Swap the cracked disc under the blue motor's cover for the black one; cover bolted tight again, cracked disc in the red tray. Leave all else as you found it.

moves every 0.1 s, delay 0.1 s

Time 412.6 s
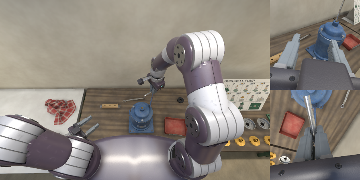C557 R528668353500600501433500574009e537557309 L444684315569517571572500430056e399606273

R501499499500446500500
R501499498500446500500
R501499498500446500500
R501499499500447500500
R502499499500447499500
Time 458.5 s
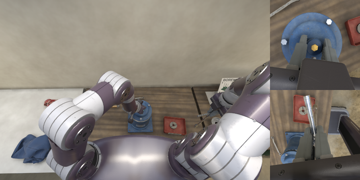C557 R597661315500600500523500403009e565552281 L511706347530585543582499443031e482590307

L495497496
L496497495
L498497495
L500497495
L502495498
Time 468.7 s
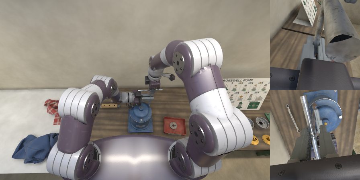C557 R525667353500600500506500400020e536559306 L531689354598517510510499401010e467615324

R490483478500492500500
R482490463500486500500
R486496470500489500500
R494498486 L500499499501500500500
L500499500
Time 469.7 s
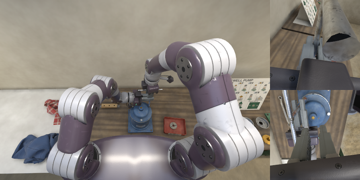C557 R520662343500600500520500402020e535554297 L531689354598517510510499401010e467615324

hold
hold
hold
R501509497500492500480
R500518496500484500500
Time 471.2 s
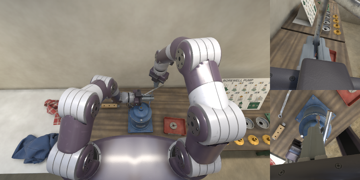C557 R536668359499600500582501442000e541561310 L531689353598518509509499400010e467615324

R496499446500480499500
R473499453499480499500
R455500473499480499500
R447500496499482500500
R452500522499488500500
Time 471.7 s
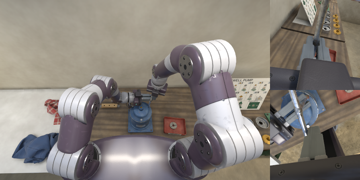C557 R523668343501600501597500474000e535556301 L531689354598518510510499401010e467615325

R466499541
R491499551
R515499550
R539499534
R552499514
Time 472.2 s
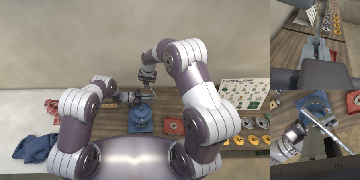C557 R522669364500600499598499479000e535565313 L531689354598517510510499401011e468615324

R551498487
R541498465
R519499450
R496500446
R471500456
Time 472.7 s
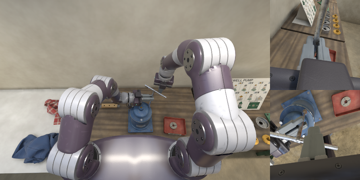C557 R537668351499600501598501478000e543559307 L531689354598517509510499400010e467615325

R454500473
R448500499
R451499522
R468499542
R491499552
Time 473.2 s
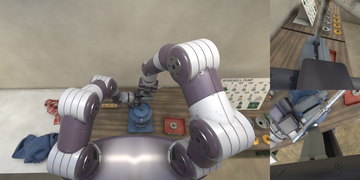C557 R515668351501600500598499478000e531560306 L531689354598518510510499401010e468615325

R519499548
R540499536
R552499511
R552499486
R538499463
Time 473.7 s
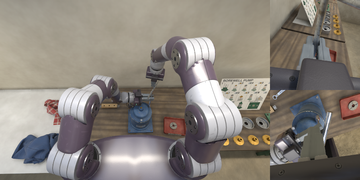C557 R533669362499600500598501478000e540563312 L531689353598517509510499400010e467615324

R519499449
R493499446
R471499455
R454500477
R446500499
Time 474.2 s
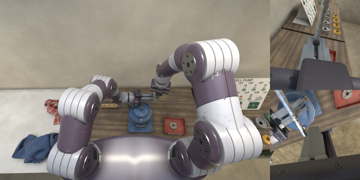C557 R528668342500600501598500478000e537556301 L531689354598518510510499401010e467615325

R453500524
R468499543
R494499552
R519499549
R541499532
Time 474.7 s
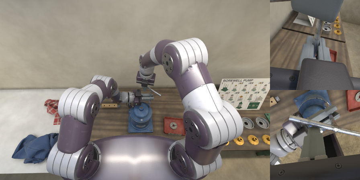C557 R518668361501600499598499478000e533564312 L531689354598517510510499401011e468615324

R552499510
R550499483
R539499463
R515499450
R494499447
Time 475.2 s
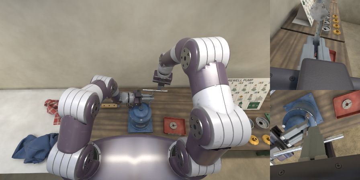C557 R538668353499600501598501478000e542558307 L531689353598517509509499400010e467615325

R480499459
R477500475
R484500489
hold
hold
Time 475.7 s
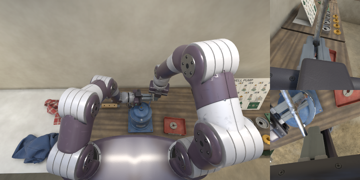C557 R530668341501600500598500478000e539555300 L531689354598517510510499401010e467615325

L501499500
R500499498
hold
R500493499500500500540
R502482500500500500540
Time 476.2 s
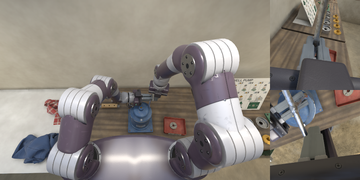C557 R530667341500600500598500478012e539555299 L531689354598517510510499401010e467615325

R500477509500500500532
R494480522
R489488529
R487495527
R491499518
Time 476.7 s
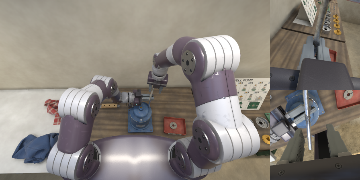C557 R527660351500600499598499478044e538554302 L531689354598517510510499401010e467615325

R496499507
hold
hold
hold
hold
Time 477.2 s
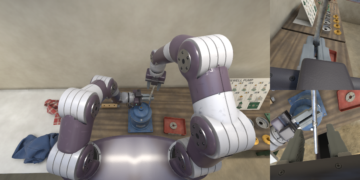C557 R526660353500600500598500478044e537555303 L531689354598517510510499401010e467615325

hold
R500500500
R500500500
hold
hold
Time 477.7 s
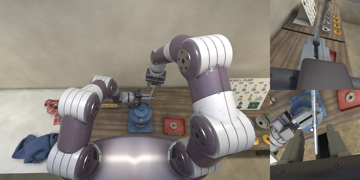C557 R526660354500600500598500478044e537555303 L531689354598517510510499401010e467615324

R500502501499504501500
R501505503498508502500
R501510503498510502500
R501514503498510502500
R500518501499506501500
R500518499
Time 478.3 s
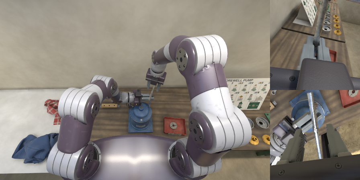C557 R527665355497600496594502465044e538560309 L531689354598517510510499401010e467615324

R499512498
hold
hold
hold
hold
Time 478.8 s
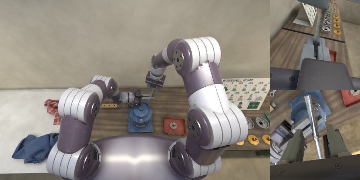C557 R527669355497600497593502464044e537561310 L531689354598517510510499401010e467615324

R500499500500500500460 L500499500501500500534
R500499500500500500460
R500499499500500500470
hold
L497499497
R497499495502500498500 L487497496
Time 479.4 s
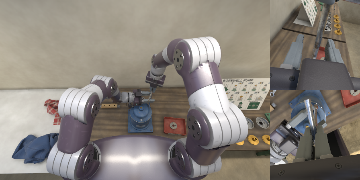C557 R527669355497600497593502464009e538561310 L531689354598517510510500401044e467615324

R495499492504504497500 L475495496
R495499493502522498500 L464493494
R497499496500541500500 L458492490
R499500498499551501500 L456493482
R500500499499554501500 L458494473
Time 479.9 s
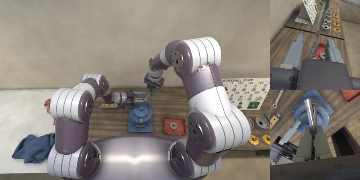C557 R525669353500600501579500438009e536560308 L517687352598517510511500401044e457611325

R500500498500554501500e501504499 L462495464
R500500498500553500500 L465496460
R500500498500553501500 L466497459500501500500
R500500499500554501500 L467497461
R500500499500554501500 L474498468
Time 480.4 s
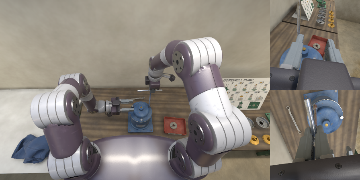C557 R526668354500600501484501401009e536560307 L495684333598517511511500401044e437605318

R500500499500551501500 L481498476
R500500499500533501500 L490499486
R500500499500514501500
hold
R500500500500503500500
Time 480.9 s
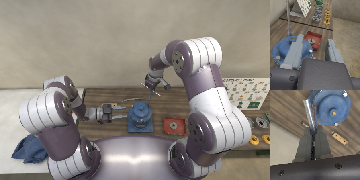C557 R526668354500600500434500425010e536560307 L488683325598517510510500401044e431605315

hold
hold
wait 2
R499499499500497500500
R499498499500493500500
R499493499500494500500
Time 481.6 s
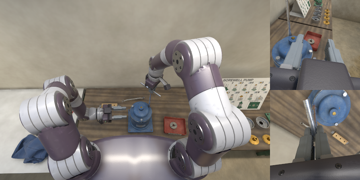C557 R526668354500600500435500424009e536560308 L488683325598517510510500401044e431605315

R500486499
R500482498
R499480496501501500500
R495477490502502497500
R490475482502504495500
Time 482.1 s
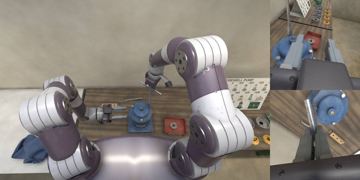C557 R525661352501600501438501421009e536555302 L488683325598517510510500401044e431605315

R483482470502505494500
R478492460502506493500
R474499457502507493500
R472502458502508493500
R472506463501507493500
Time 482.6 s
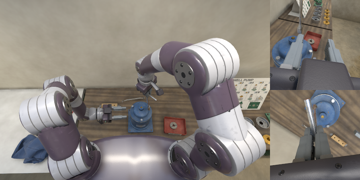C557 R514655336514599505431513429009e530550289 L488683325598517510510500401044e432605315

R473511468501507493500
R482517479501505495500
R491519491
R497513497500501500500
hold
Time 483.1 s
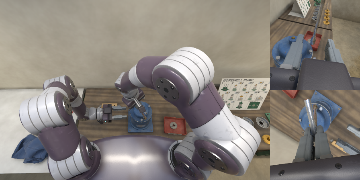C557 R505662325524597505427521435009e522554289 L488683325598517510510500401044e432605315

hold
hold
hold
R501499499
hold
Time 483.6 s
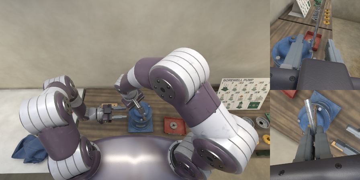C557 R505663325524597505427521435009e521554289 L488683325598517510510500401044e432605315

R502499499
hold
hold
hold
R494499499
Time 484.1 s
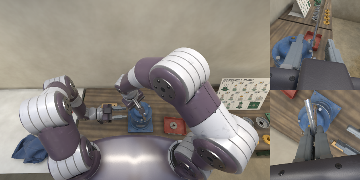C557 R505664325524597505427521435009e522554289 L488683325598517510510500401044e432605315

R486500499
R483502499499501500500
R485503499
R491504500
R498504499
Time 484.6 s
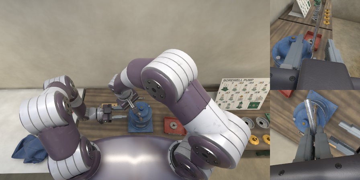C557 R498665325524597504426521436009e517557291 L488683325598517510510500401044e432605315

R502504498
R502504498
hold
hold
hold
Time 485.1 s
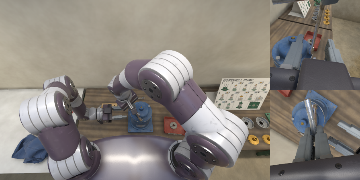C557 R498667325524597504426521436009e516558292 L488683325598517510510500401044e432605316

hold
R503499499
R504498499
R506497499
R507497500
R507498500
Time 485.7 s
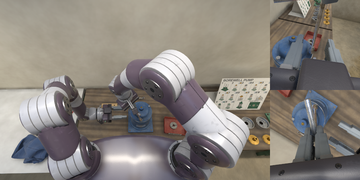C557 R499666325524597504426520436009e517557291 L488683325598517510510500401044e432605315

R506498499501501499500
R505499499502508499500
R503499499502512499500
R502499499500503499500
R502499499497490498500
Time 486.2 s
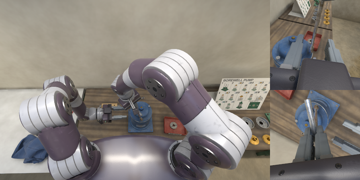C557 R501666326524597504420522444009e518557292 L488683325598517510510500401044e432605315

R502499498496483498500
R503499498496484499500
R509498499498495503500
R515497501499504507500
R518497502500509509500
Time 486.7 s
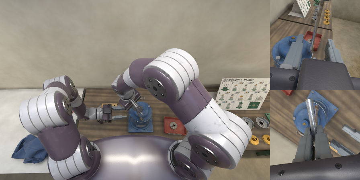C557 R503666326521598503430517431010e522555291 L488683325598517510510500401044e432605315

R519497502500509509500 L504499500
R517498502499502508500 L513501501
R514499502499496506500 L524503501
R511500501499497505500 L533505502e530506504
R507500500500501504500 L539506503
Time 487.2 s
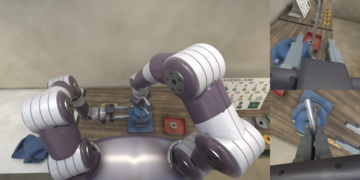C557 R510666327505600500425504434009e530553291 L495684326598517510510500401044e440606317

R505501499500502503500 L542506503
R503500499500501502500 L541506502
R501500499500500502500 L534505502
L525504501
L514502500
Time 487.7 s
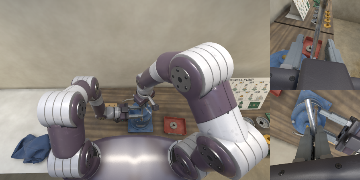C557 R512666327501600500423501436009e531552291 L513687328598517510510500400044e454608319

hold
hold
hold
hold
hold
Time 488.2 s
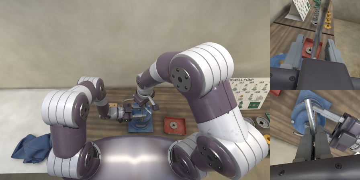C557 R512666327501600500423500436009e531552291 L516687328598517510510500401044e458609319

R500499499500500501511 L500499499500500500465
hold
hold
hold
R500495499
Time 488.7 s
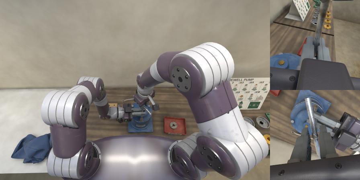C557 R512666328500600499423500436020e531552291 L516687328598517510510500401010e458609319

R500486499
R488483497500495500500
R467487493500488500500
R462493492500487500500
R478498494500492500500
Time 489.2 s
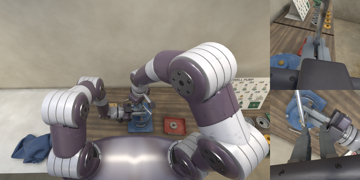C557 R502660326501600500432500427020e528550289 L516687328598518510510499401010e458609319

R494500498
hold
R501499499
R500504499500496500480
R499514499500488500500
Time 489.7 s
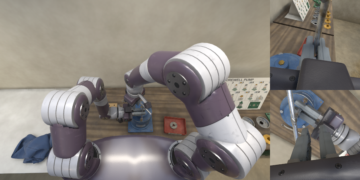C557 R500660326500600500434500425016e527551288 L516687328598518510510499401010e458609319

R500519506500483500500
R502514519500481500500
R512507531501480500500
R529502536501480500500
R544500526501481500500
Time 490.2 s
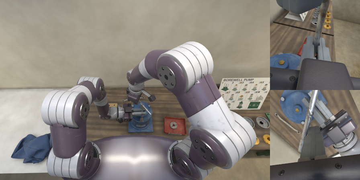C557 R506667337500600499464500407000e527556298 L516687328598517510510499401011e458609319

R554499505501481500500
R550499480501480500500
R536499458501480499500
R513499448500480498500
R488499448500481499500
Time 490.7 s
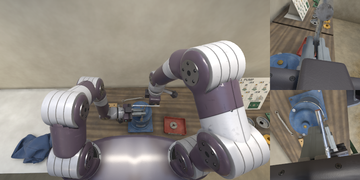C557 R524667326500600501499501400000e537551290 L516687328598518509510500400010e458609319

R466499461499481499500
R451500481499480500500
R449500506499480500500
R455499530499481501500
R474499546499481501500
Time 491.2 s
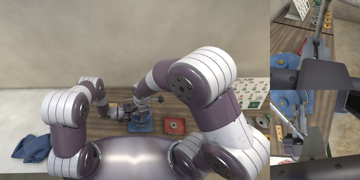C557 R504667321501600500534500406000e527552289 L516687328598518510510499401010e458609319

R498499553500480501500
R524499546501483501500
R544499530501490501500
R553499505501495500500
R551499480
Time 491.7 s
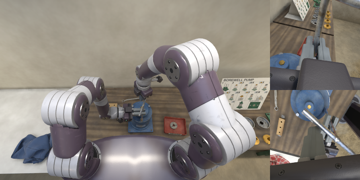C557 R513667339499600499555500416000e530556299 L516687328598518510510499401010e458608318

R535499460
R513499447
R488499448500500499500
R465500459
R452500480
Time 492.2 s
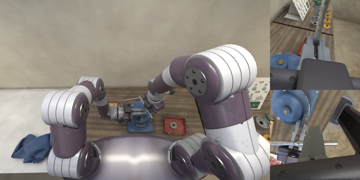C557 R518667318500600501556501417000e535550286 L516687328598518510510499400010e458609319

R447500504
R456500528
R473500546
R498499552
R524498547
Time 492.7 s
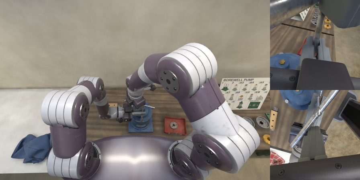C557 R502667329501600500556499417000e526554292 L516687328598518510510499401011e458609319

R543499529
R554499507
R550499482
R536499460
R513499448
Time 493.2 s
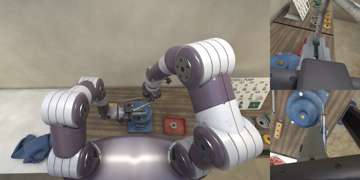C557 R524667332499600500556501417000e536552294 L516687328598518510510499400010e457609318

R489499447
R467500459
R451500479
R448500503
R454500528
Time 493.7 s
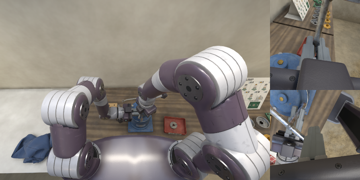C557 R510667317501600501556500417000e532550286 L516687328598518510510499400010e458609319

R473500545
R497499553
R523499546
R543499530
R552499507
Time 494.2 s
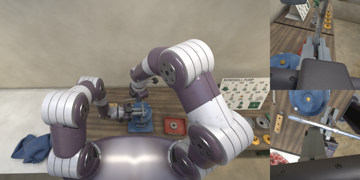C557 R508667338500600499556499417000e527555298 L516687328598518510510499401011e458608318

R551499482
R536499461
R515499447
R489499448
R466500458
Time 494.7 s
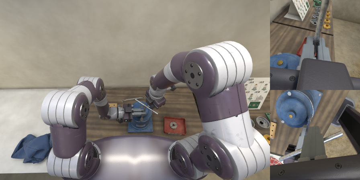C557 R523667322500600501556501417000e536550288 L516687328598518510510499400010e457609319

R457500475
R461500491
R474500501
R488499502
R497499500
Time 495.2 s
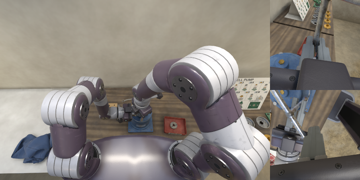C557 R508667316501600500556500417000e530550286 L516687328598518510510499401010e458609319

hold
hold
hold
R502488498500500500540
R505478500500500500540
